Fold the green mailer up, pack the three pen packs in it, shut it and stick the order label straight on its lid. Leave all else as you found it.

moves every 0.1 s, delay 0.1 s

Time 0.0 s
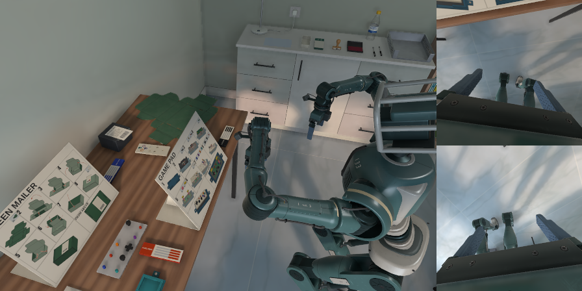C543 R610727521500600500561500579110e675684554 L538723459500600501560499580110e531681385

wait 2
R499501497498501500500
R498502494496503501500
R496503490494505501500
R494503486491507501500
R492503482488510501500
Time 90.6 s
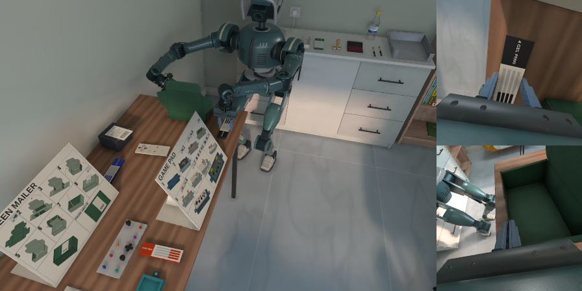C543 R445750620575564482476501403002e432714699 L507747550500600500405500530046e576696579

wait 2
R500500498 L501497505500505500500e505496499
R499500495 L501495511500511500500e508495498
R499500490 L502493513500514500500e510495498
R499500485 L503493514500516500500
R499500480500501501500 L503493515501516500500
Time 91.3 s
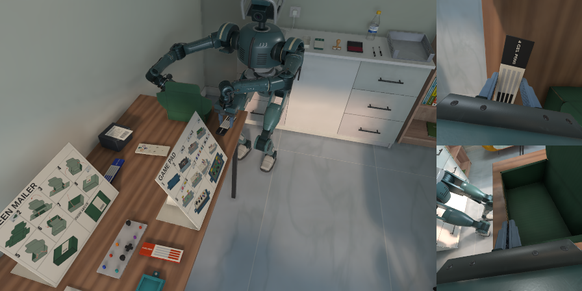C543 R445750617575564482477501403002e432714696 L508745554500600500411500545046e578695578

R500500476 L502492515501516500500
R501501473 L502492515500516500500
R504501472 L503493514500516500500
R508500472e512494471 L503493515500517500500
R512500471499501500500e513495472 L502493515501517500500
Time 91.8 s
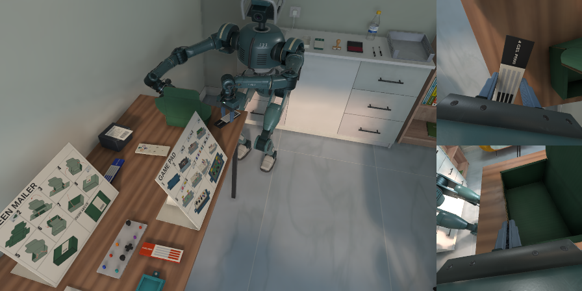C543 R445750603574564482476501403002e437714682 L509741562500600500429500570046e583693576

R516500471e514496474 L502492515501516500500
R521501473 L502493515500516500500
R526500475 L502493514500516500500
R530500478 L502494512500516500500
R533500481 L500495509501516500500
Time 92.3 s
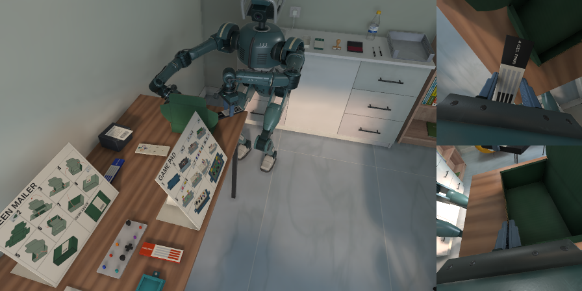C543 R455750588574565481475500403002e444712668 L511737570500600500453500588046e585691576

R536500485500501500500 L498496506500516500500
R537500488 L496497503500516500500
R537500490e503502497 L495499501500517500500
R536500492 L494500497500517500500
R533500494 L492502493500516500500
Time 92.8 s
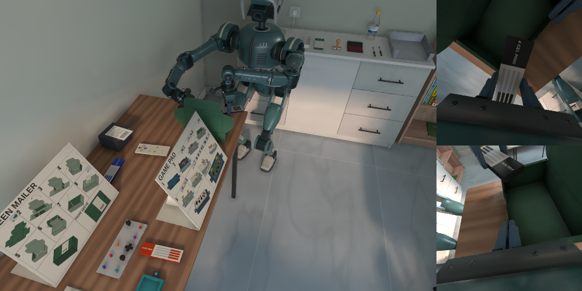C543 R475750580574565480474500403002e447714665 L509735572500600500483500599046e584691576

R528500496 L491503491500516500500
R523500497 L490504489500516500500
R516500499 L489504488500516500500
R510500500 L489503488499516500500e486499504
R504500500 L491503490499514500500e490496504
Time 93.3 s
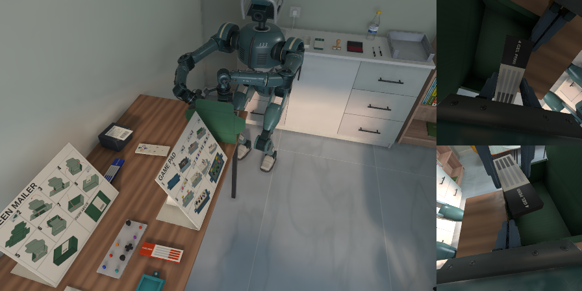C543 R487750578574565480474500403002e448716663 L504737567500600501513499599046e578692578

L493502493500510500500e493498504
L496501496500506500500
hold
hold
hold
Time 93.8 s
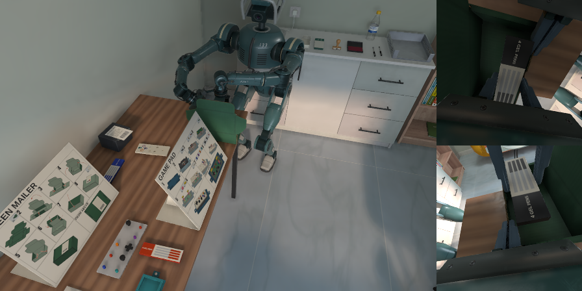C543 R488750578574565480474500403002e448717663 L501738564500600500526500596046e574692580

hold
L498512493500499500500
L497524488500498500500
L497534491
L499536497
L500534500
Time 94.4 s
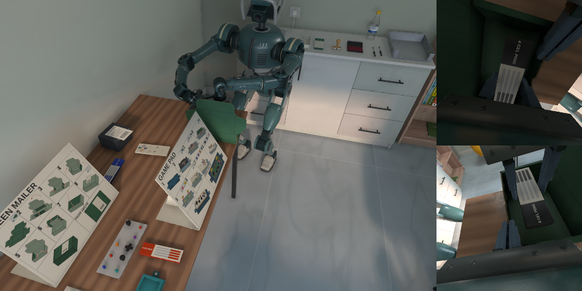C543 R488750578574565480474500403002e448717663 L500747561500600500524500597046e572696580

R500500500500500499518 L500527500
L500516500
L500508500
R501499500
R501496500 L500501500500500500511
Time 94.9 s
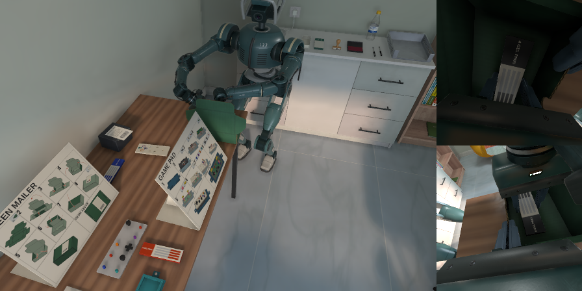C543 R488750578574564480474500403002e448717663 L500759561500600500524500597046e573703580

R500486500500500500500e498490500
R500477500
R500482500
hold
hold
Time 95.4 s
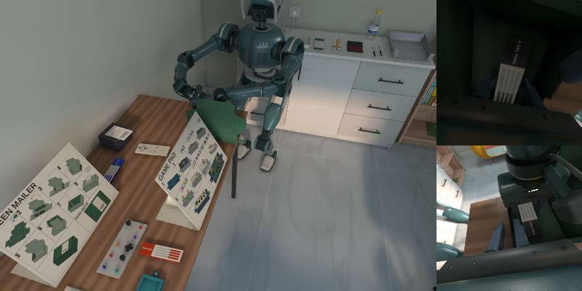C543 R488743578574564480474500403020e448713663 L500759561500600500524500597057e573703580

hold
R492491509500500505540 L500482501
R483485518500499510500 L500465501
R473486529499498512500 L504453501
R467493536500497513500e477485531 L511455502500498500513e512475496
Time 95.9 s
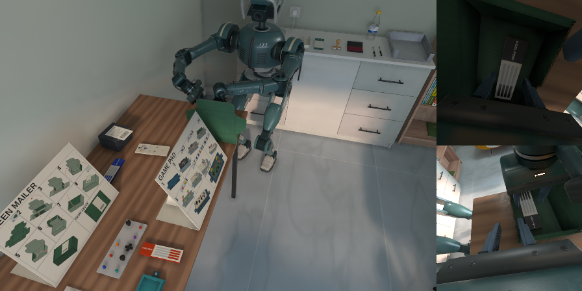C543 R483738583568571481475497403040e444710666 L500750561500600500524500597057e573699580

R463496538500498514500e477484536 L527467504500493500500
R463496539499498514500 L542481506500488500500
R463496539500497514500 L551490505501486500500
R463495539500497514500 L552495503501486500500
R463496539500498513500 L551499495501486499500
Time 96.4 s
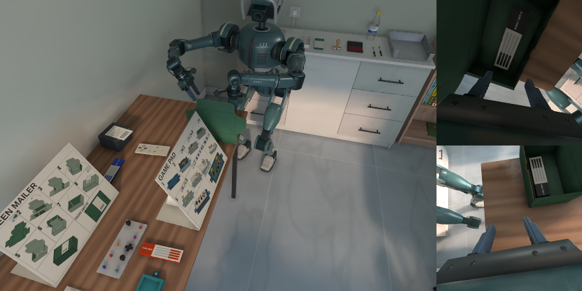C543 R464736605548586483481492402060e434703685 L519736563499600500507500600070e590692575

R463496539500498513500 L549503485501486499500e545500500
R463496539500497514500 L547506478501486499500
R463496539500497514500e494490538 L546506474500486500500
R462495539499498514500e496490540 L545506473500487500500
R463496539499498514500 L544506473500487500500
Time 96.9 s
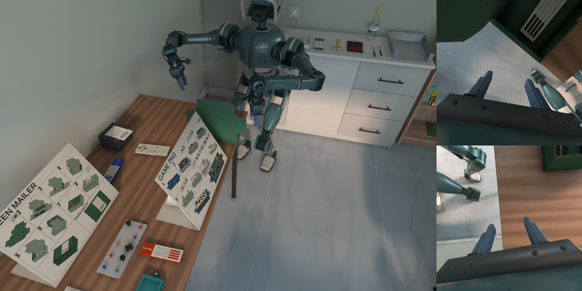C543 R445733627526595485487488402060e429698706 L545738552499600500481500598070e614693574

R463496539500498514500 L544506473500487499500
R462495539500498513500 L545506473500486499500
R463495539500498513500 L544506473500487500500
R464496538500498513500 L544506473500487500500
R470496532500498512500 L544506473500487499500
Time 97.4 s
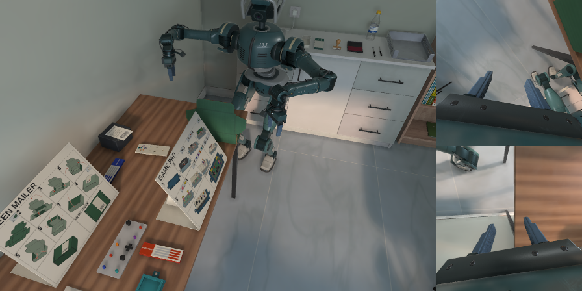C543 R426731649501599485494485401060e431696727 L568741536499600501458499591070e629695577

R476497525500498509500 L544506473499487499500
R487499513500499505500 L544506473499486500500e512498506
R496500504e501500503 L545506473500486500500
Re501498500 L545505473500487500500
L543506474500487499500
